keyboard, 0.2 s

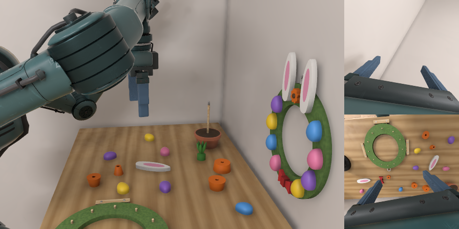R -77 222 707, 0 100 0, -28 0 96, 110. L -29 -35 1181, 64 -60 48, 40 -28 -87, 110. Base. Camera 1317, 0 33 94, 100 0 0

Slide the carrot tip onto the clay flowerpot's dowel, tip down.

L> d19 f24 s17 i2 e4 j4
